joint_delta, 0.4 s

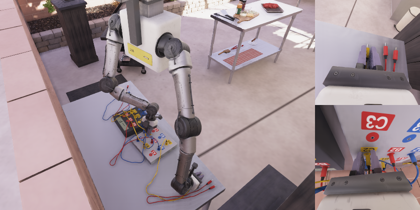R joints 34 -7 -120 85 9 -82 110, 186 132 53, 42 8 -90, -18 98 0, 19. L joints 37 42 -118 36 104 -83 -12, 179 569 22, -88 14 -45, 16 99 0, 11. Torso joints 630. Base. Camera 768 846 1163, -50 -53 -68, -71 70 -2

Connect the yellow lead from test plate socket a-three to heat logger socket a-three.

R504505508506516506491503 L499499500499500502500489 B500500500
